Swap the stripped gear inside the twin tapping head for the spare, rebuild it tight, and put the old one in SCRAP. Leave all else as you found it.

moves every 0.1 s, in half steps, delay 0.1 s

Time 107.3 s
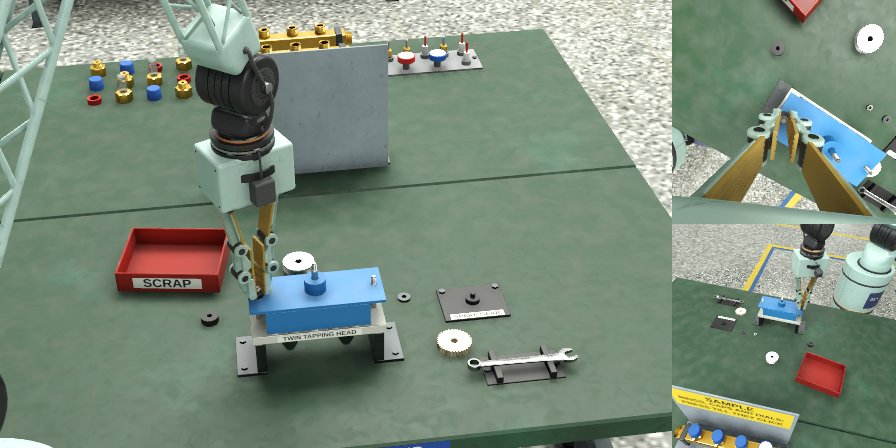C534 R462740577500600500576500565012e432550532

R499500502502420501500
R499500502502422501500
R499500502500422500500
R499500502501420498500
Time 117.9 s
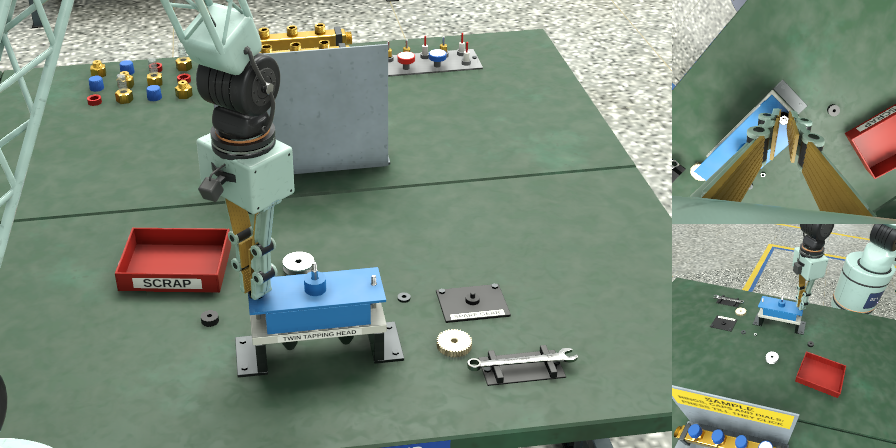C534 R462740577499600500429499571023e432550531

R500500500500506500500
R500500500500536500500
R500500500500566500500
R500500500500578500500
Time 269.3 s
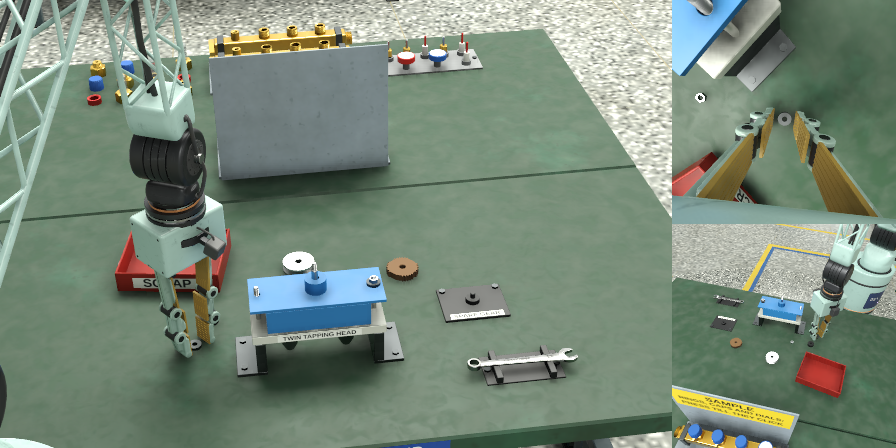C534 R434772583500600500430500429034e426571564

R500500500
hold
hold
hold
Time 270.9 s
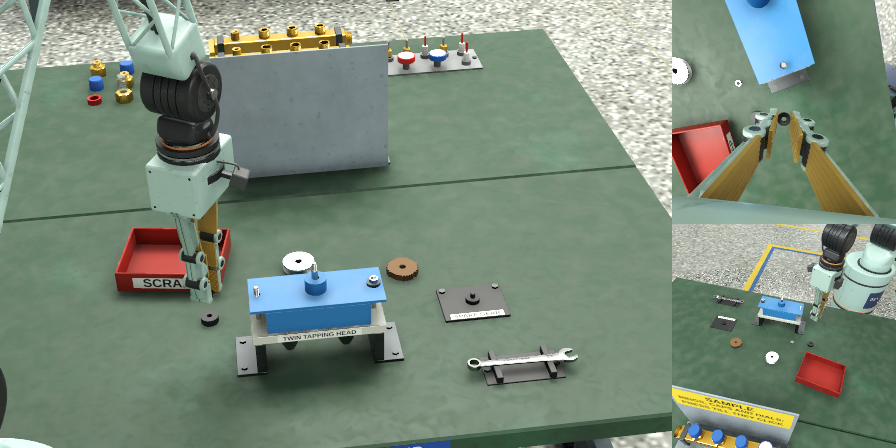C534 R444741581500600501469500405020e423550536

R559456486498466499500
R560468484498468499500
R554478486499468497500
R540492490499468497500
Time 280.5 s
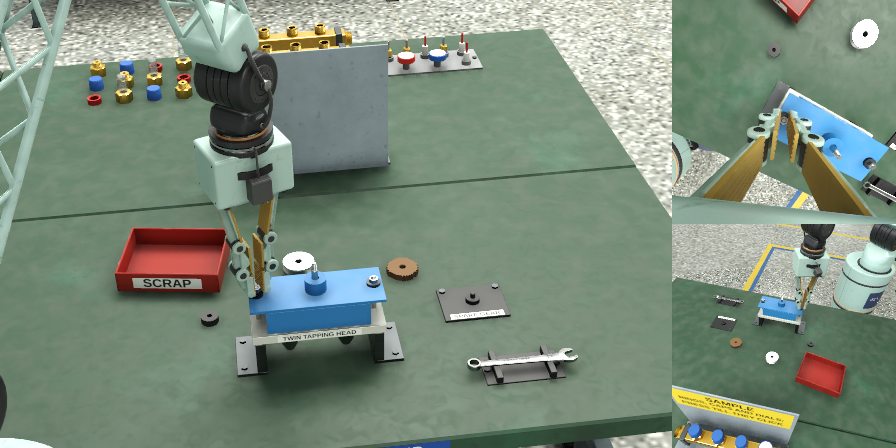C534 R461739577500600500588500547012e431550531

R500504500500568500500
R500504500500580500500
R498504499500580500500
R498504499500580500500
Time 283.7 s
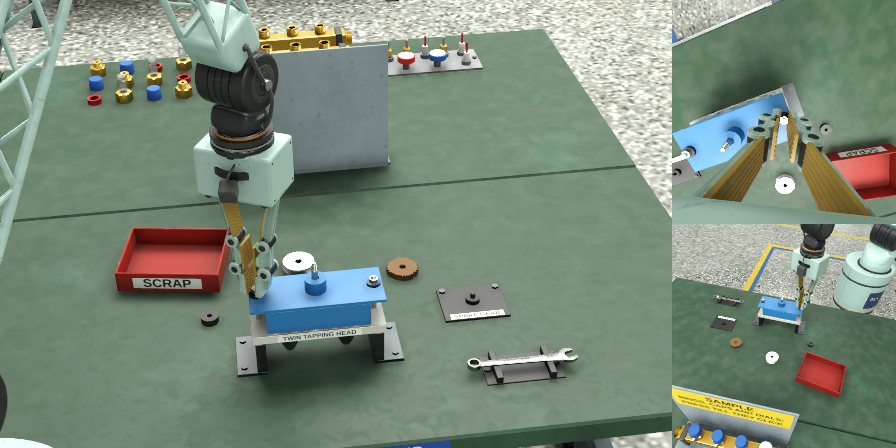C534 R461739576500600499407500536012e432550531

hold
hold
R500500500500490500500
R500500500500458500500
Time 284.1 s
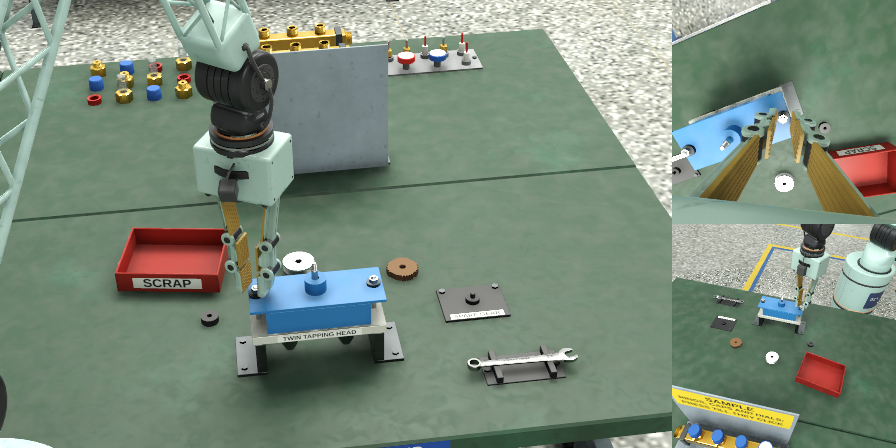C534 R461739577500600500406500533023e431550531

R500500500500430500500
R501500498500420500500
R500502500500420500500
R500502500500420500500
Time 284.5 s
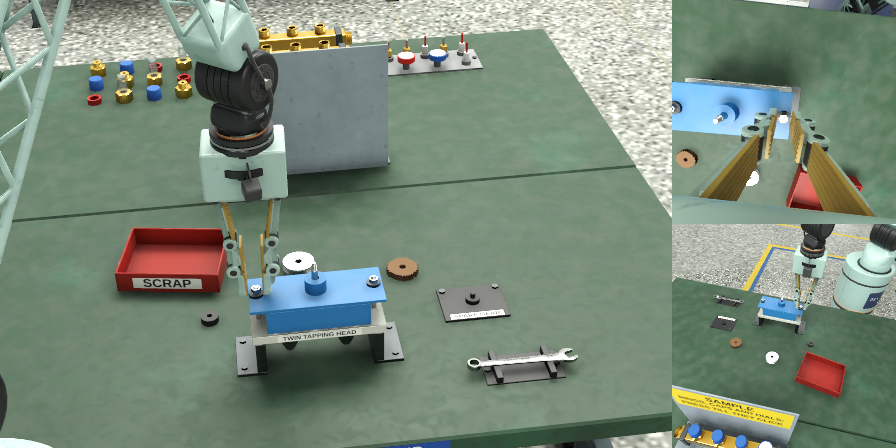C534 R461739577500600500403500478023e431550531

R500500500500420500500
R500498500500420500500
R500500500500420500500
R500502500500420500500
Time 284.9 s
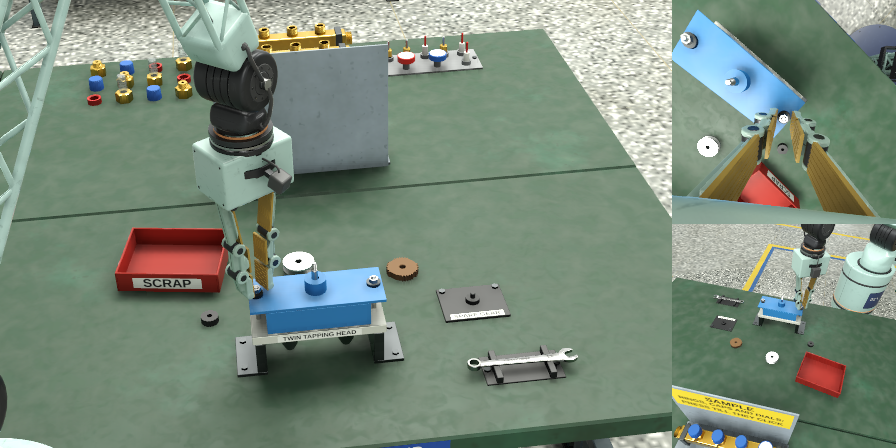C534 R461739577500600500433500426023e431550531

R500500500500418500500
R500500500500420500500
R500500500500420500500
R500502500500420500500
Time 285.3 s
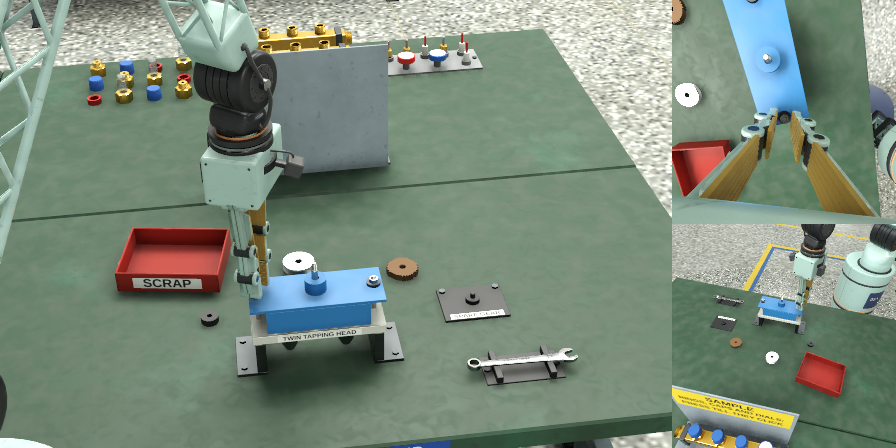C534 R461739577500600500489500401023e431550531

R500500500500418500500
R500500500500418500500
R500500500500420500500
R500500500500420500500
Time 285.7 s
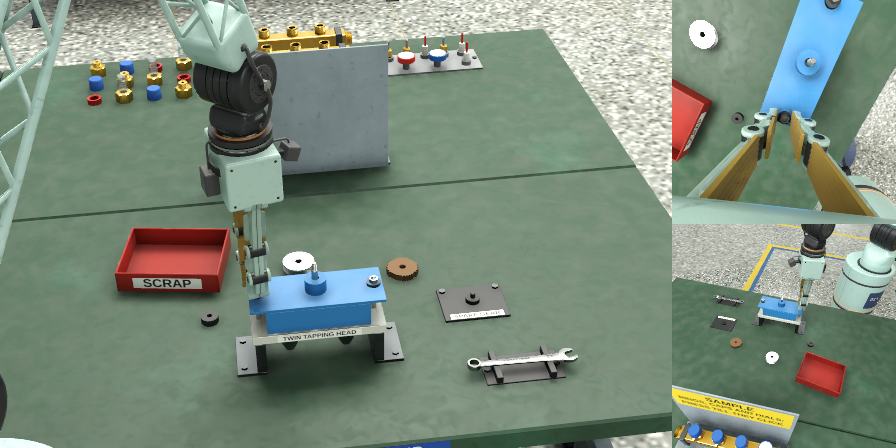C534 R461739577500600500549500413023e431550531

R500500500500420500500
R500500500500420500500
R500502500500420500500
R500502500500420500500
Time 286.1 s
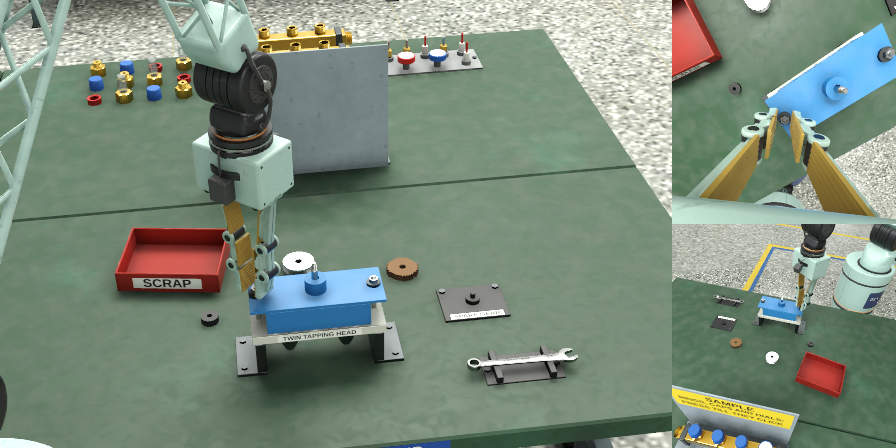C534 R461739577500600500590500457023e431550531

R500500500500420500500
R500500500500420500500
R500500500500420500500
R500500500500420500500
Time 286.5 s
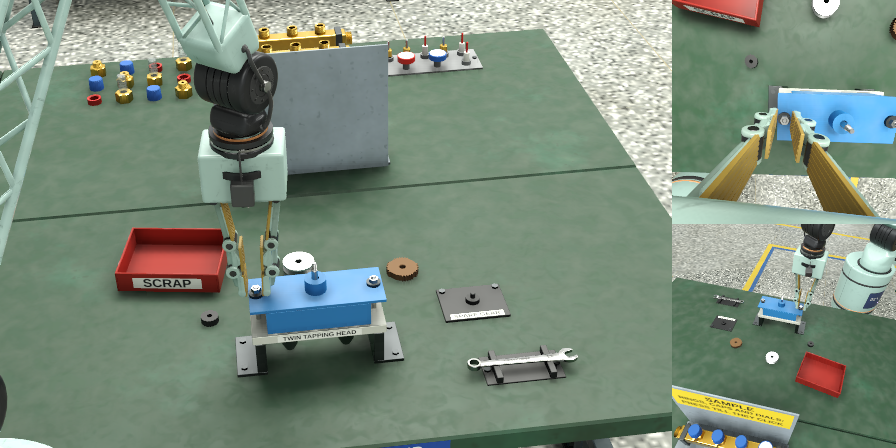C534 R461739577500600500599500517023e432550531

R500500500500418500500
R500500500500418500500
R500500500500420500500
R500500500500420500500
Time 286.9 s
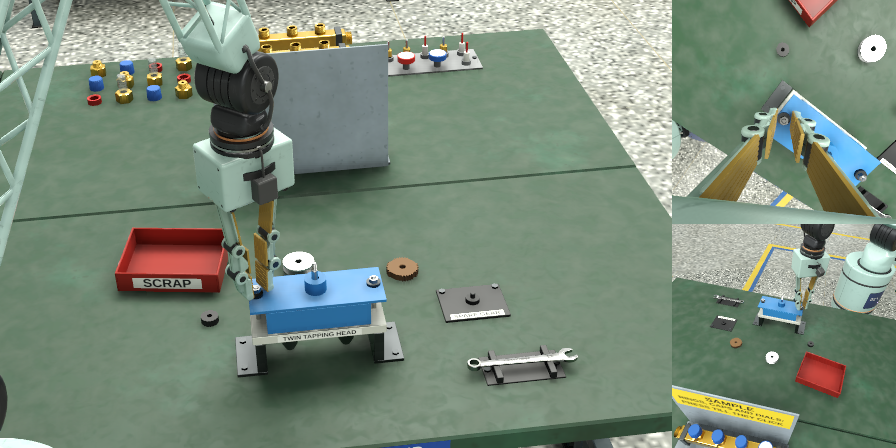C534 R461739577500600500570500571023e432550531

R500500500500420500500
R500500500500420500500
R500500500500420500500
R502502501500424500500
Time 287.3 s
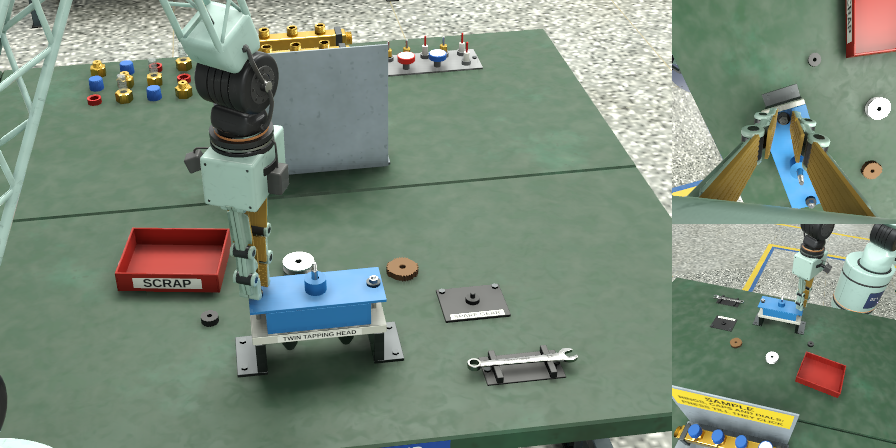C534 R461739577500600500516500599023e432550531

R502502501500442500500
R500500500500462500500
R498498499500482500500
hold
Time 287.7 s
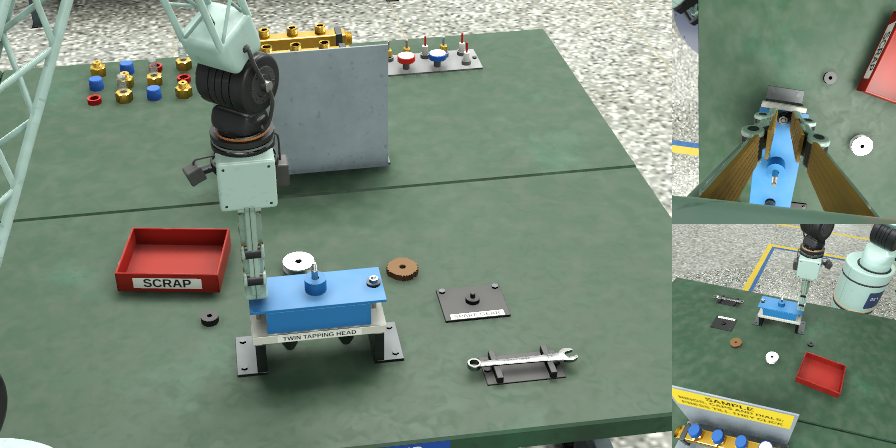C534 R461739577500600500484500599023e432550532

hold
R502500501500502500477
hold
hold
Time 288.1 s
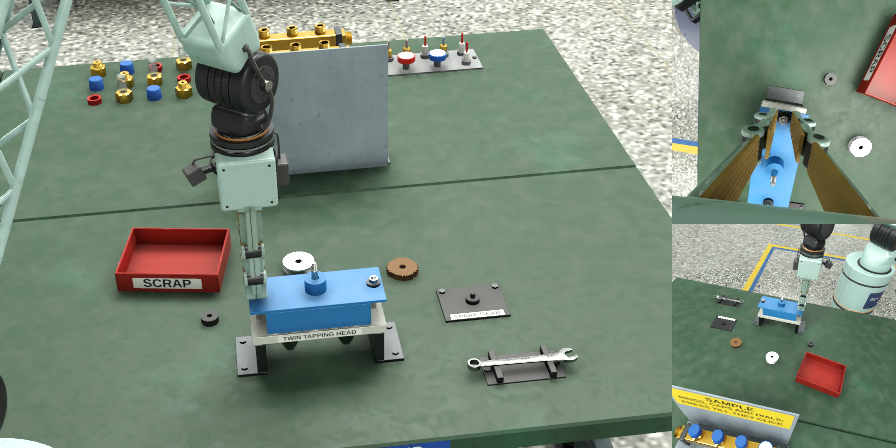C534 R461739577500600500485500599023e432550531

hold
hold
R499500502
R499500502503510499500
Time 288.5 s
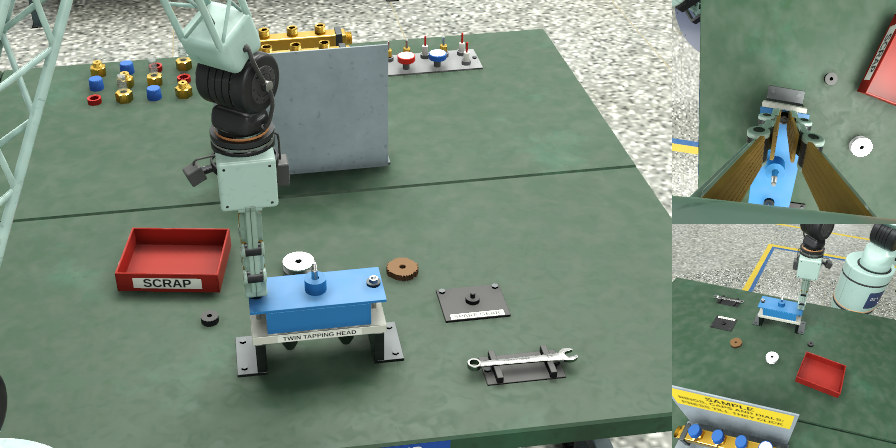C534 R461739577500600499485501599012e432550532

R499500502503540499500
R499500502500568500500
R499500502499580502500
R499500502500582500500
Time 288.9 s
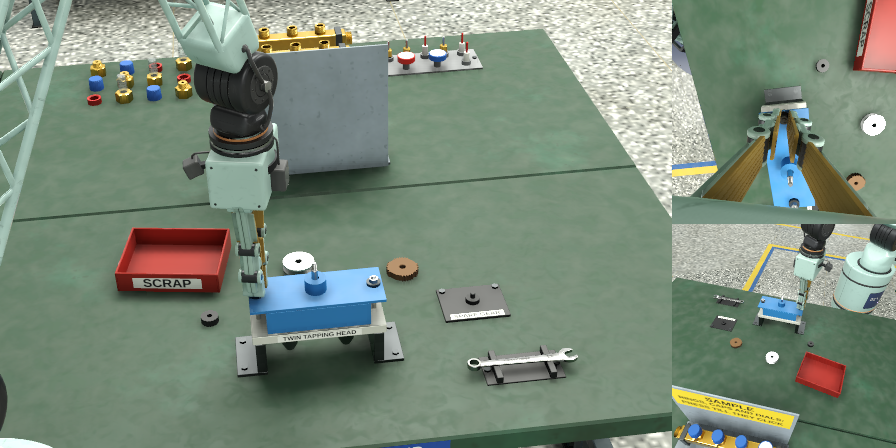C534 R461739577500600500528500596012e432550531

R499500502500582500500
R499500502500580500500
R500500500502582501500
R499500502502580501500
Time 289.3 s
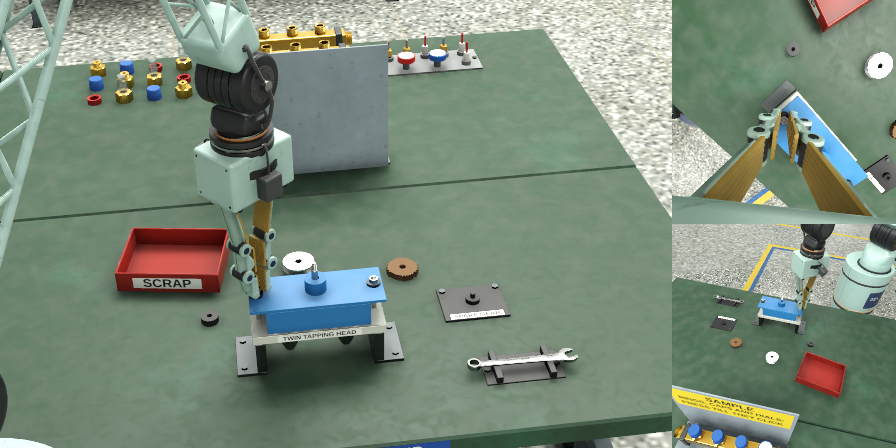C534 R461739577500600500579500561012e432550531

R499500502500580500500
R499500502500580500500
R499500502500580500500
R500500500502580501500
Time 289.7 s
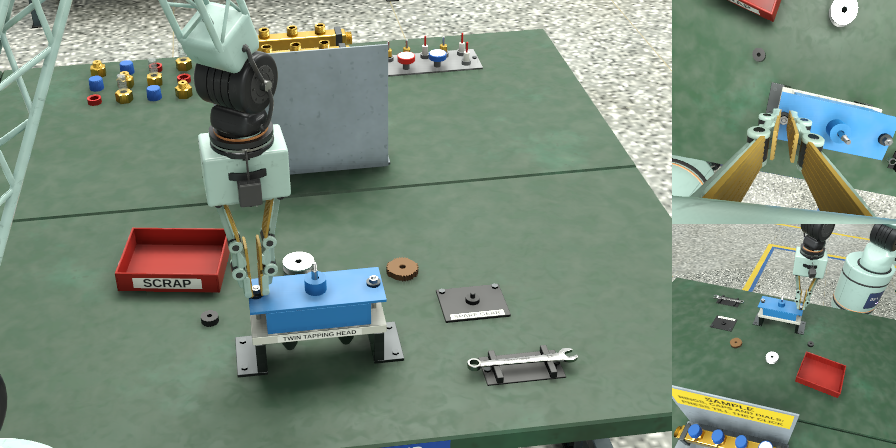C534 R462739577500600500600500505012e432550532

R497500501500580500500
R497500501500580500500
R497500501500580500500
R498500499502580501500
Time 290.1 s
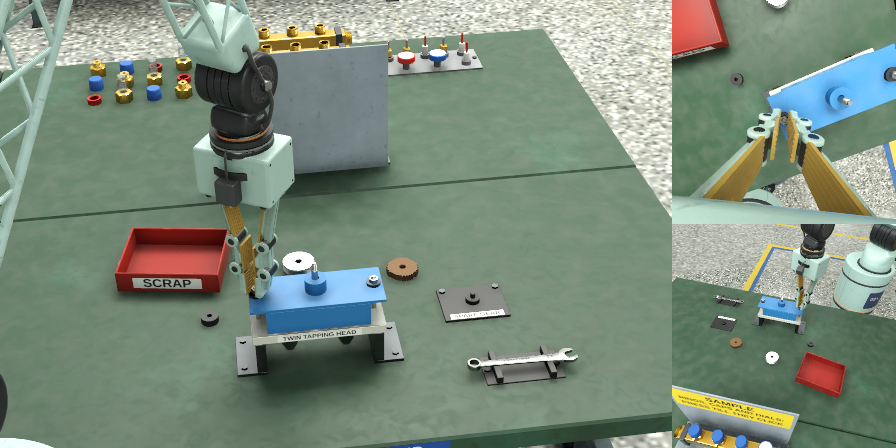C534 R462739577500600500584499446012e432550532

R497500501502580501500
R497500501500580500500
R497500501500580500500
R497500501502580501500
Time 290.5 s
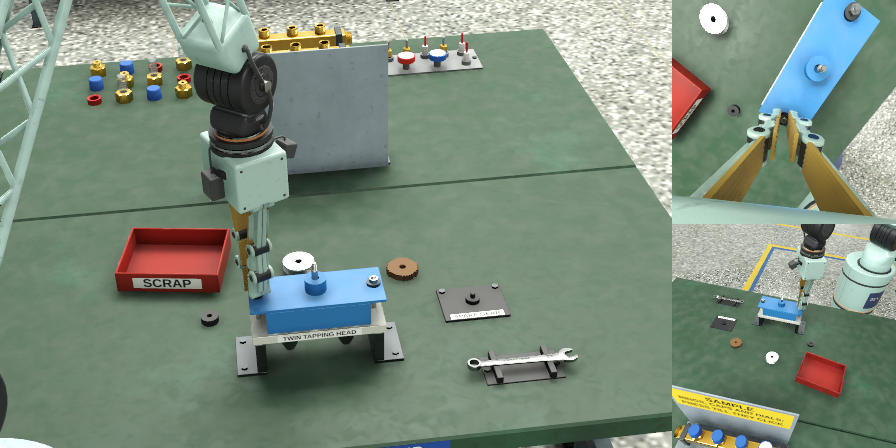C534 R462739577501600500537499407012e431550532

R497500501502580501500
R497500501500580500500
R497500501500580500500
R497500501502580501500
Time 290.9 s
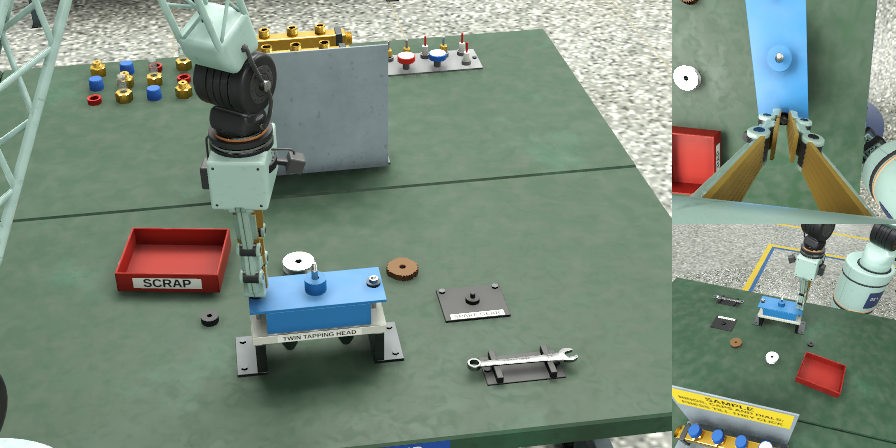C534 R462739577501600499476499403012e431550532

R497500501502580501500
R497500501502580501500
R497500501502580501500
R497500501502580501500
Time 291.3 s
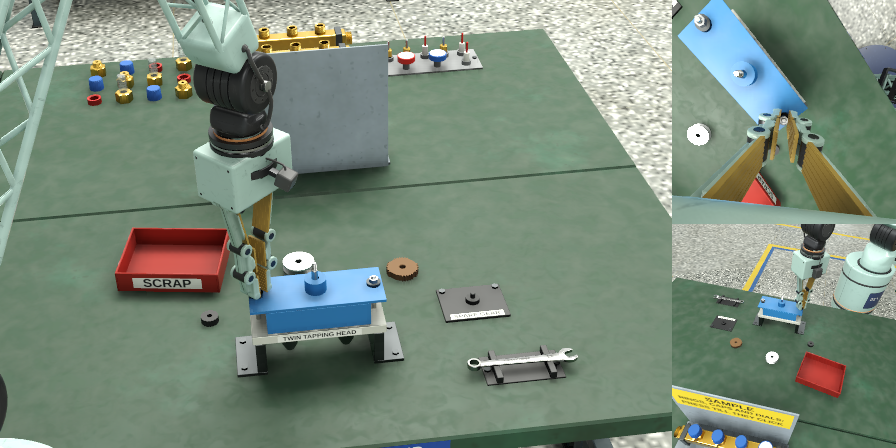C534 R462739577501600499425500434012e431550532

R497500501502580501500
R499500502502580501500
R499500502502580501500
R499500502502580501500
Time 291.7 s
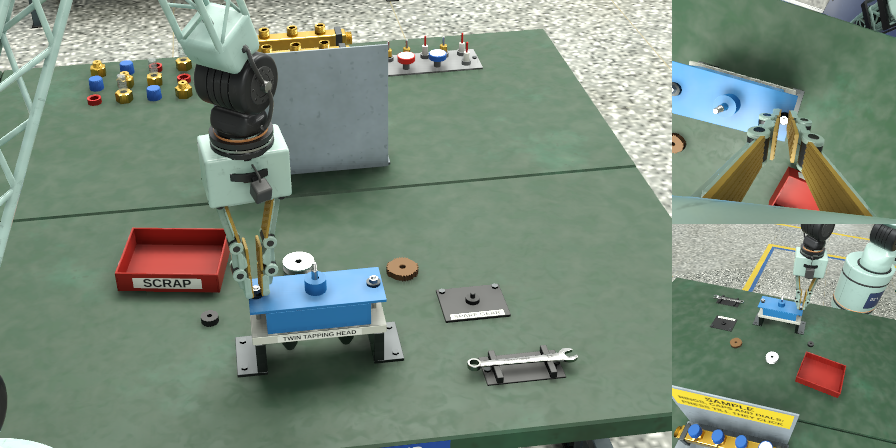C534 R462739577500600500400500490012e432550532

R499500502502574501500
R499500502500558500500
R499500502500538500500
R499500502502518501500
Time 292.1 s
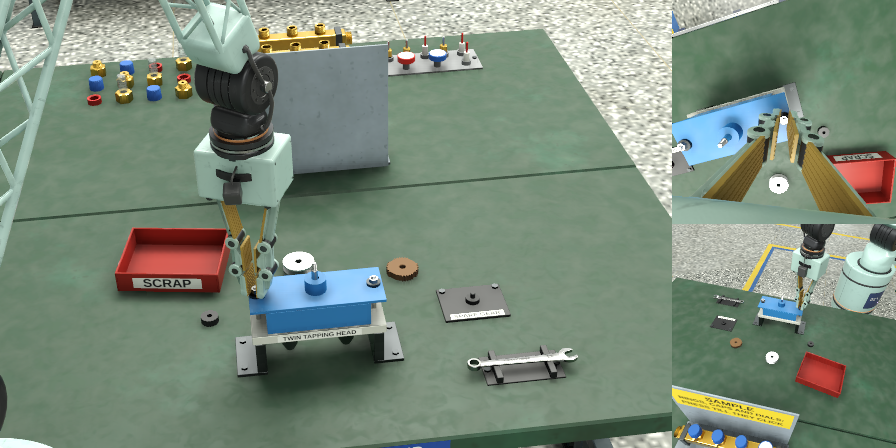C534 R461740577500600499406500534012e432550532

hold
hold
R499500502500498500511
hold
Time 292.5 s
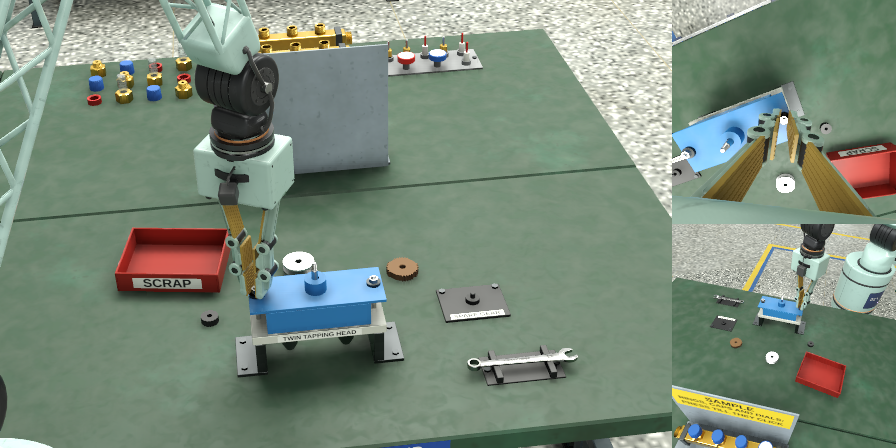C534 R461740577500600500407500537012e432550531

hold
hold
R500500500500490500500
R500500500500458500500
